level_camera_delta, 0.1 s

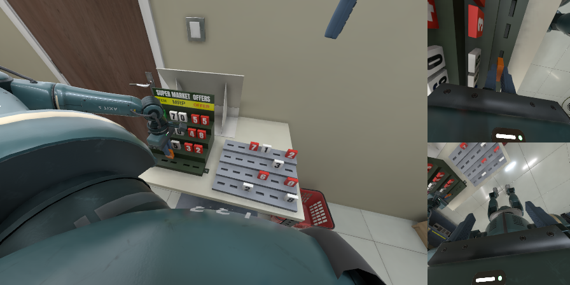R 158 18 126, 0 100 0, 80 0 -60, 110. L -191 462 381, 1 100 0, -25 1 -97, 11. Base. Head 37 47. Camera 557, 0 73 68, 100 0 0

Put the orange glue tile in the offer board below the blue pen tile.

R500500500 L451502510500499501489 B500500500 E499499
